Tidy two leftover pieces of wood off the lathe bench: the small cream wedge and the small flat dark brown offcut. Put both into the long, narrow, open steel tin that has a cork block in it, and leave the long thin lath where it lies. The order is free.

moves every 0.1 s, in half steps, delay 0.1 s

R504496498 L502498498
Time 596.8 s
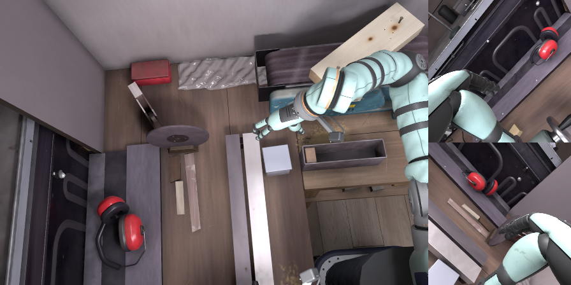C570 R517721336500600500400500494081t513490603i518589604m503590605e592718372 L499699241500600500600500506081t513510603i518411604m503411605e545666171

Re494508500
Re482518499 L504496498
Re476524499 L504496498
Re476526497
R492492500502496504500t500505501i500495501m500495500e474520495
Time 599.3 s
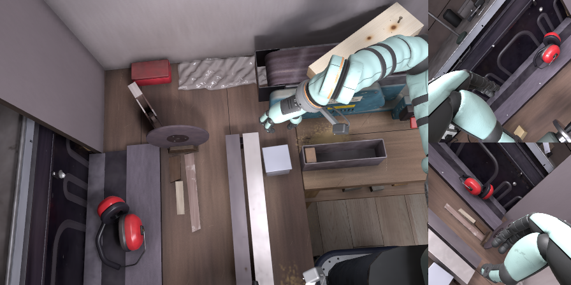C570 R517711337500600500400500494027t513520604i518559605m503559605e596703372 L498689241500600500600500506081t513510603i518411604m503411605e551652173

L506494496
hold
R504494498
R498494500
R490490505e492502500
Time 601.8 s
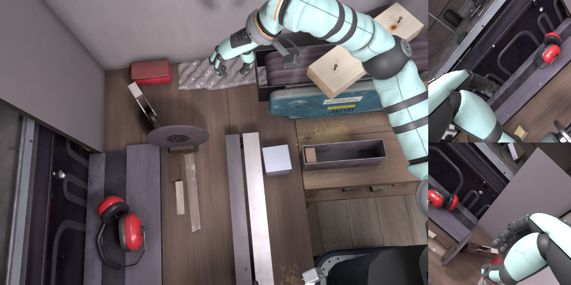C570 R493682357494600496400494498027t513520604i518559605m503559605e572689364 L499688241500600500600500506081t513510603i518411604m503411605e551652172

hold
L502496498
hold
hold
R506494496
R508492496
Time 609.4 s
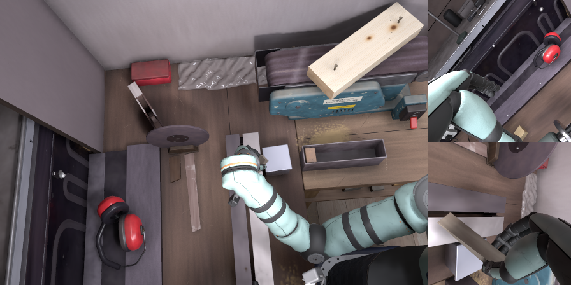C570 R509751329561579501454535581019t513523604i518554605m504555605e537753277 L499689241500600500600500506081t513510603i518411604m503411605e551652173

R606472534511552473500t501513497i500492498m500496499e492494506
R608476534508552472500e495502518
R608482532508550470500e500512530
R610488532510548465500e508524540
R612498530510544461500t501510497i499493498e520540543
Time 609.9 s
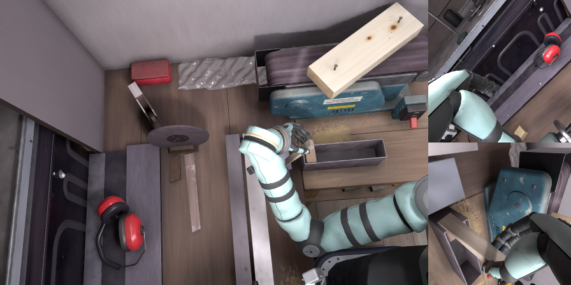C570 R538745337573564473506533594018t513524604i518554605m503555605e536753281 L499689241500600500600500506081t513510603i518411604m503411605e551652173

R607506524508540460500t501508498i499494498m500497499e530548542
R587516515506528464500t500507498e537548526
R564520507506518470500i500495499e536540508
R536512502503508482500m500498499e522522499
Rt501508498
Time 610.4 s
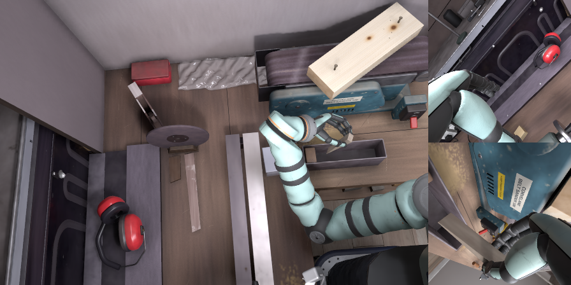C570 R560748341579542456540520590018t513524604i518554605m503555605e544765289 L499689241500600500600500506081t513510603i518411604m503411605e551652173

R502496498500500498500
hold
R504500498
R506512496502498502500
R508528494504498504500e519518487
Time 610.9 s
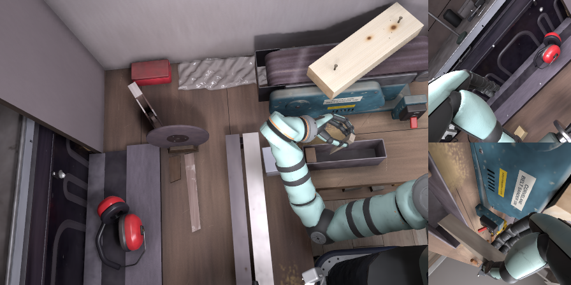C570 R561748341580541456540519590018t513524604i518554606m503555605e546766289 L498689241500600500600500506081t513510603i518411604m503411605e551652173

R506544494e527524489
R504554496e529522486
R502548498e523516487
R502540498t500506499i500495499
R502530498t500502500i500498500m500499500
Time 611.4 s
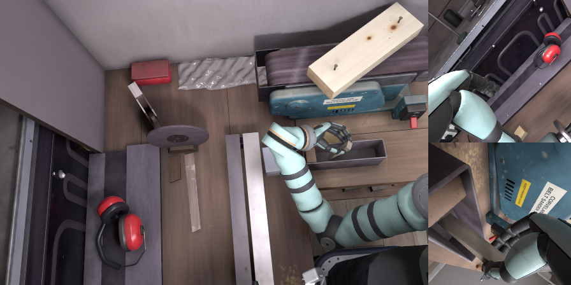C570 R562761340580542457539518590018t513524604i518554606m503555605e552771285 L499689241500600500600500506081t513510603i518411604m503411605e551652173

R504520498t500499500i500501500m500501500
R504508500500498502500t500499500i500502500m500502500
R502500500t500498500i500502500m500502500
Rt500498500i500503500m500503500
Rt500497500i500504500m500503500
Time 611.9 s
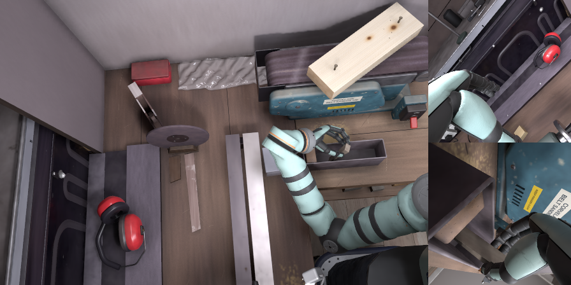C570 R562766340580543457538519590023t513521605i518556606m503557605e554772283 L499689241500600500600500506081t513510603i518411604m503411605e551652173

Ri500504500
hold
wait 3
R500496500
hold
hold
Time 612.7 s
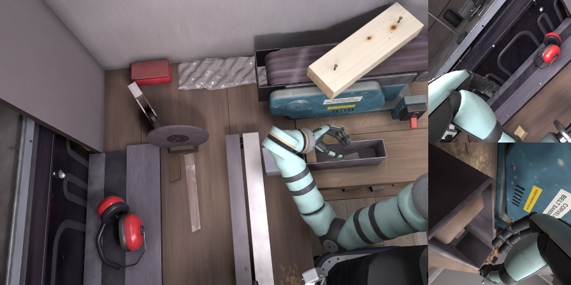C570 R562766340580543457538519590029t513519605i518561606m503560605e554772283 L499689241500600500600500506081t513510603i518411604m503411605e551652173

hold
R482484507502490506500t500495500i500504499m500505500e497500512
R457472514503478514500e489496523
R431472514503466524500i500503500e481488519
R410476511502458530500e477484513
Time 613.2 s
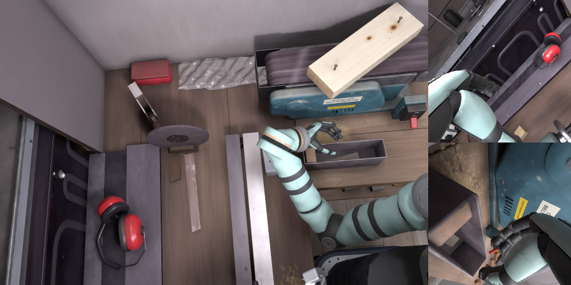C570 R555762343581549467526520594036t513515605i518564605m503564605e553772286 L499689241500600500600500506081t513510603i518411604m503411605e551652173

R400480503500456534500e472480507
R396484498496454534500e472476499
R393486492492454534500e472472496
R393488486488454535500e471470490
R395492480486454533500e471468486
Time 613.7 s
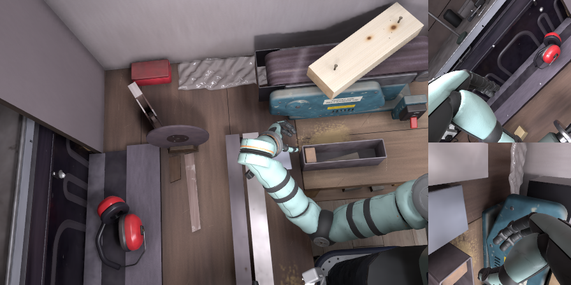C570 R526759345569572497479524595038t512514605i518564606m503565605e546766288 L498689241500600500600500506081t513510603i518411604m503411605e551652173

R395494476484454529500e475470489
R394494474481454527500
R396496473481454527500
R396500473481452527500
R396500473479452525500e481484525
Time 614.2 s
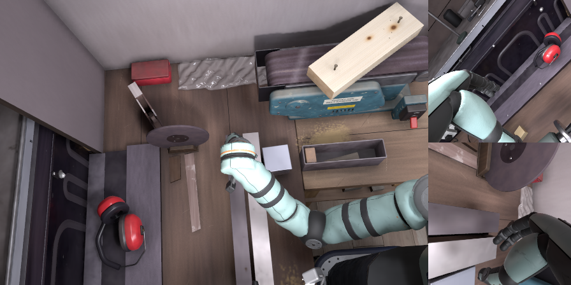C570 R495759339547588510435527571038t512514605i518564606m503565605e539758286 L498689241500600500600500506081t513510603i518411604m503411605e551652173

R398502471479450523500e484484535
R398506473479450525500
R399508475479450527500
R401512477481450527500
R403514481484450531500
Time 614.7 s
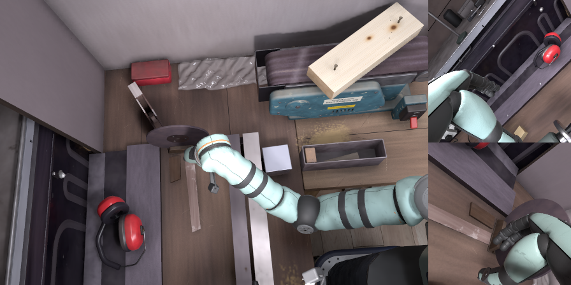C570 R466762332523597510406519529038t512514605i518564606m503565605e534752295 L499689241500600500600500506081t513510603i518411604m503411605e551652173

R407514487482454533500
R424512494484462529500
R446508499487472523500
R472504499493486514500
hold
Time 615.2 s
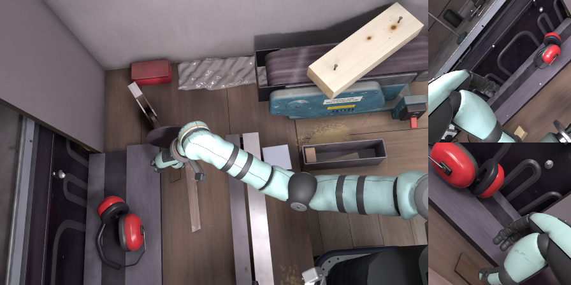C570 R444766330499600500400499494038t512514605i518564606m503565605e532747307 L498689241500600500600500506081t513510603i518411604m503411605e551652173

R502496498
hold
R502500498
R502520500498500500500
R502542500
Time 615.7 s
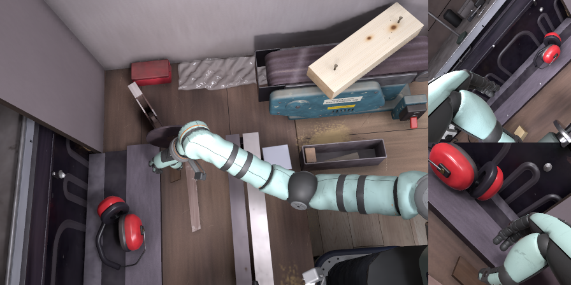C570 R444767330497600500400497493038t512514605i518564606m503565605e532747308 L499689241500600500600500506081t513510603i518411604m503411605e551652173

R502560494502502500500
R504570492506502500500
R504562494504502502500
R502544498498500504500
R502528500
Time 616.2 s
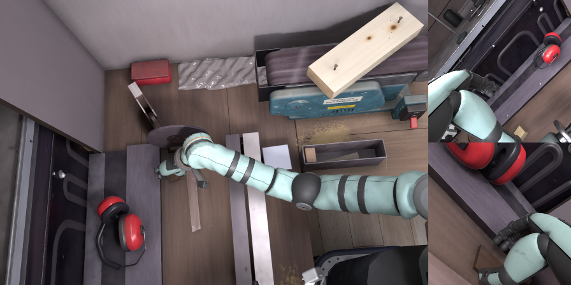C570 R443784330497600501400497495038t512514605i518564606m503565605e536753309 L498689241500600500600500506081t513510603i518411604m503411605e551652173

R502516502498500502500t500504500i500497500m500497500
R502508500t500506500i500494500m500495500
R504502498t500506500i500494500
Rt500506500i500494500m500495500
Rt500501500i500499500m500495500
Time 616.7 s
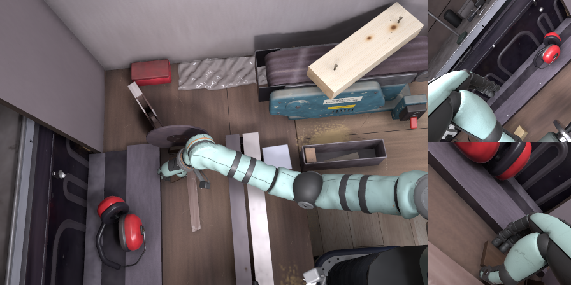C570 R444787330496600500400496494031t512517605i518559606m503561605e537754310 L499688241500600500600500506081t513510603i518411604m503411605e551652173

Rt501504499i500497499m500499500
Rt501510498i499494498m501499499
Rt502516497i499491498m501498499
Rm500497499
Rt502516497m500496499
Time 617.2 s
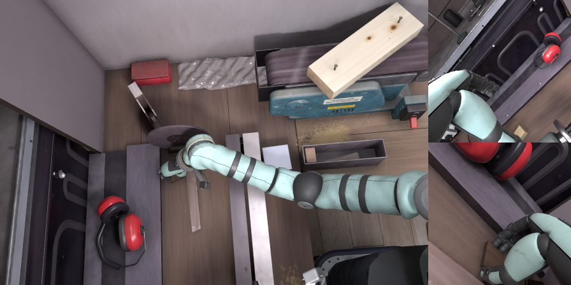C570 R444787330496600500400496494028t512518605i517558605m504559605e537754310 L499689241500600500600500506081t513510603i518411604m503411605e551652173

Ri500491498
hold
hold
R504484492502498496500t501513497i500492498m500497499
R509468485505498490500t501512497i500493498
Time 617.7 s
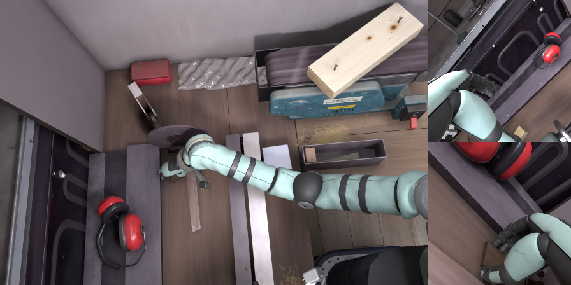C570 R444787330497600500400497494028t512518605i518558606m504559605e537754310 L499689241500600500600500506081t513510603i518411604m503411605e551652173

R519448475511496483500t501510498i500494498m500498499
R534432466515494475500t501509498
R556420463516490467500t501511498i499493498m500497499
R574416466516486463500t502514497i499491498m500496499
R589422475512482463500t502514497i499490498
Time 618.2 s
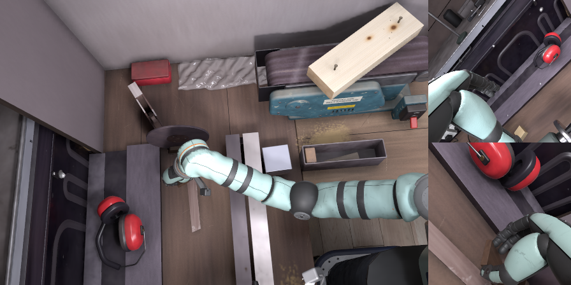C570 R453772323518598512403519489027t512519604i518559605m503558604e533750303 L499689241500600500600500506081t513510603i518411604m503411605e552652173

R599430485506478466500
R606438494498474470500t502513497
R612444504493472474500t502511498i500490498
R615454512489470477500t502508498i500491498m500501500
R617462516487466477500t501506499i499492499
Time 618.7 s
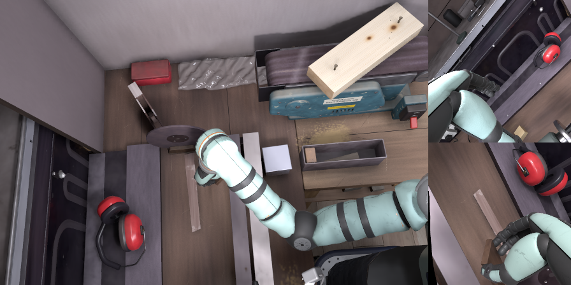C570 R482756322538591518415542467025t512520604i518560606m503556604e530743284 L498689241500600500600500506081t513510603i518411604m503411605e551652173

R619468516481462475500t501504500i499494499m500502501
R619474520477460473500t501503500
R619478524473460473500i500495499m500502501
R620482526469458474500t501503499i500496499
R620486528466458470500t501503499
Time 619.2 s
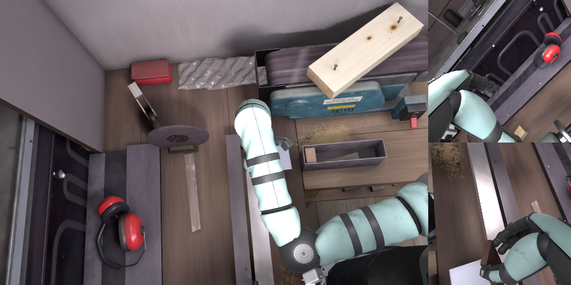C570 R514749327550585515443545432028t512518605i518559606m503558605e525716271 L499689241500600500600500506081t513510603i518411604m503411605e551652173

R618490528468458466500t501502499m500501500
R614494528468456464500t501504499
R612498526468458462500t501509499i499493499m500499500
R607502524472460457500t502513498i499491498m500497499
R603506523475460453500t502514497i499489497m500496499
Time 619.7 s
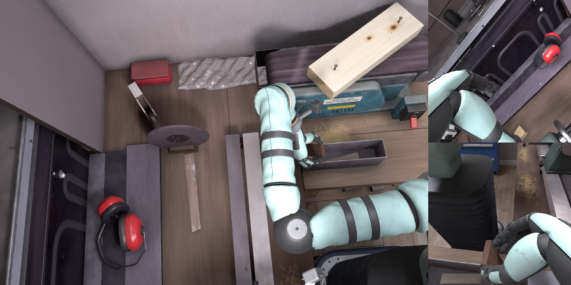C570 R546748334569571514488531406027t512519604i518559606m503558605e523711280 L499689241500600500600500506081t513510603i518411604m503411605e551652173

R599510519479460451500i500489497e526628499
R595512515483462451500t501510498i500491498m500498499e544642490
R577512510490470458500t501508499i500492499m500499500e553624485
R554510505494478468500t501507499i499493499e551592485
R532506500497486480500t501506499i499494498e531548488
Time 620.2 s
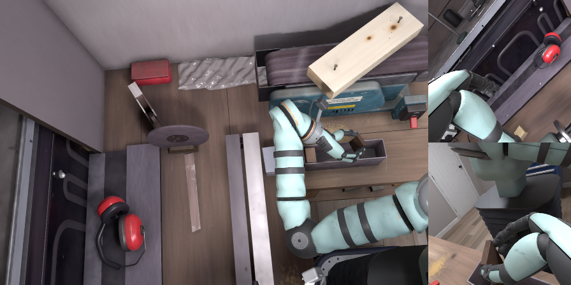C570 R569750339586542530528512405027t512519605i518559606m503558605e531744279 L498688241500600500600500506081t513510603i518411604m503411605e551652173

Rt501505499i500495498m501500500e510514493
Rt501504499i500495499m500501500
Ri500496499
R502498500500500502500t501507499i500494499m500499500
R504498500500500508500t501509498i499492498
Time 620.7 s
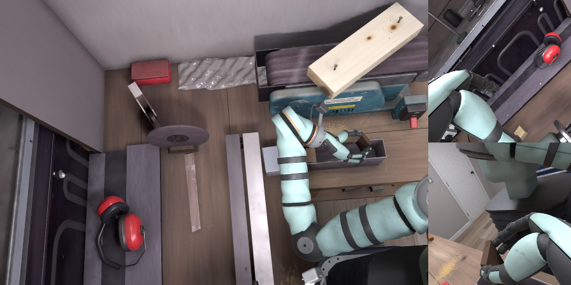C570 R572751339587537533532509406028t512518604i518559606m503558605e535750278 L498689241500600500600500506081t513510603i518411604m503411605e551652173

R504498498499502516500t501511498i499491498m500498499e482472499
R504500498495502526500e474456497
R504506498492500532500t501509498i500492498e476454499
R504516498492500534500e480456501
R504526500492500534500e482462503
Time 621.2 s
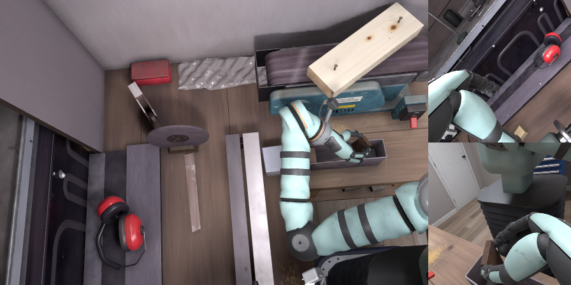C570 R572753339577556531529512405027t512519604i518558606m503558605e531743278 L498689241500600500600500506081t513510603i518411604m503411605e551652173

R504534500494500530500t502510498i499492498e484468505
R504538502495500526500t502511498i499491498e488476505
R504534500497500520500t502512498m500498500
R502524500497500514500t501509499i500493499
R502512500t500503500i500497500m500499500
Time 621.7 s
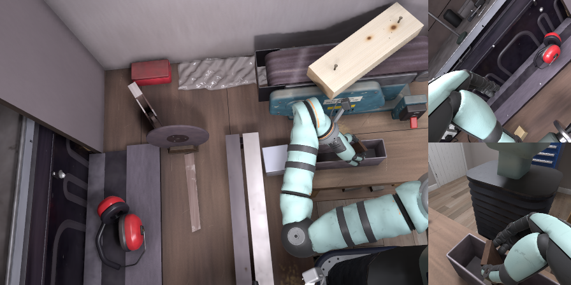C570 R572764340561574527526514404027t512519604i518559606m503557605e528737279 L498689241500600500600500506081t513510603i518411604m503411605e551652173

Rt500499500i500500499m500501500
Rt500498500i500501500m500502500
Rt500498500i500502500m500503500
Rt500498500i500502500m500503500
Rt500497500i500504500m500504500
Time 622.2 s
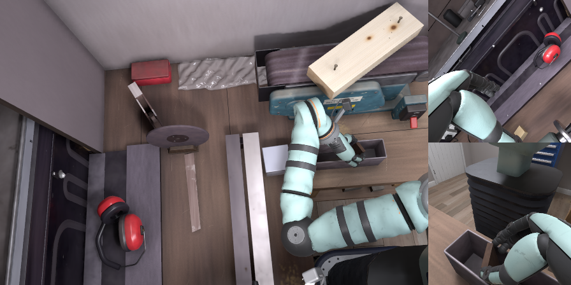C570 R572765340560575527525514404031t512516605i518561606m503560605e528737280 L498689241500600500600500506081t513510603i518411604m503411605e551652173

Rt501498500
hold
Rm500501500
Rm500501500
hold
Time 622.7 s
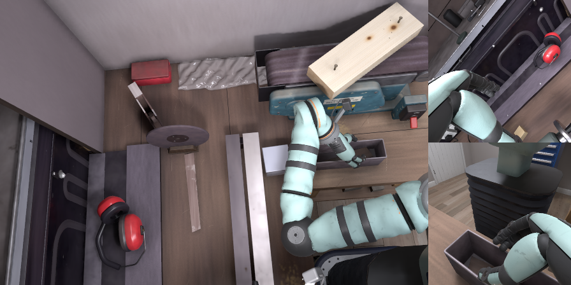C570 R572765340560575527525514404037t513514605i518564606m503564605e528737280 L498689241500600500600500506081t513510603i518411604m503411605e551652173

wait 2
R497476488500508502500t500495500i500505500m500505500
R489452477500518504500t500490500i500511500m500511500
R482440469500528506500t500485500i500515500m500515500
R480436465502532506500t500483499i500517499m500517500e478392501
R476432465502534506500t500484498i500512499m500516500e484364499
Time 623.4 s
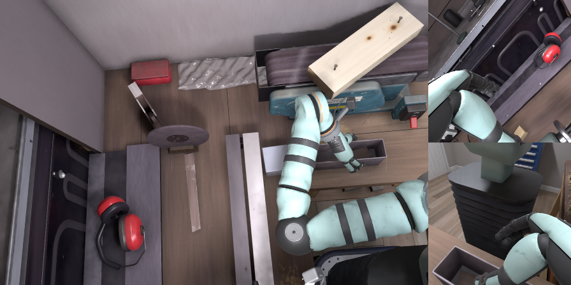C570 R568755334561577518510515402062t513502605i518578606m503577605e525726280 L498689241500600500600500506081t513510603i518411604m503411605e551652173

R474430465502534506500i500508499m500510500e496356498
R479444473502528506500t500495499i500504499e506380500
R485464481502522504500e510416503
R491482490500512502500e508450506
Re502486502
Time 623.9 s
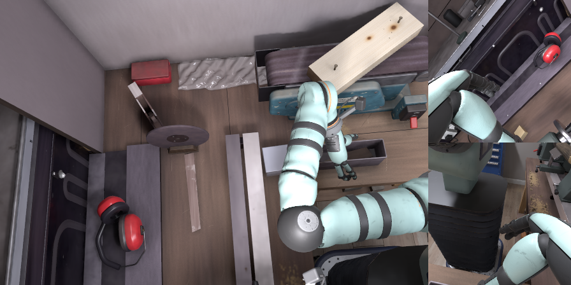C570 R562742327560580504483517403081t513490603i518589604m503589605e524694280 L499689241500600500600500506081t513510603i518411604m503411605e551652173

hold
hold
hold
hold
hold
